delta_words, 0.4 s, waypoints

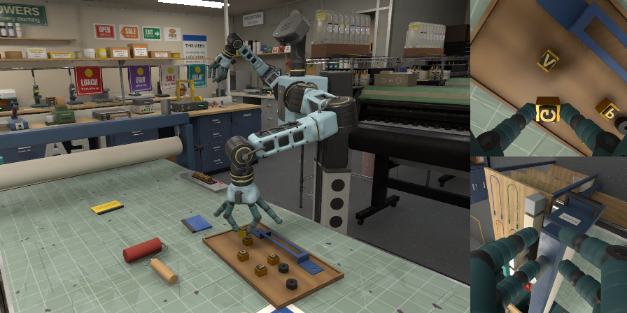R -113 59 1841, -52 82 24, 63 56 -53, 18, tips 19 -17 131, 19 17 131, -19 17 131, -19 -17 131. L 17 430 863, 4 99 12, 95 0 -32, 112, tips 19 92 115, 19 -92 115, -19 -19 132, -19 18 131. Base. Camera 514, -1 26 97, 100 3 0

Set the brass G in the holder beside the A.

R right 0 tipaway 0 close 1t500500499i500500501m500500501r500501499 L left 28 away 112 tipaway 1 ccw 11t500500500i500500499m500511496r500489496 B500500500
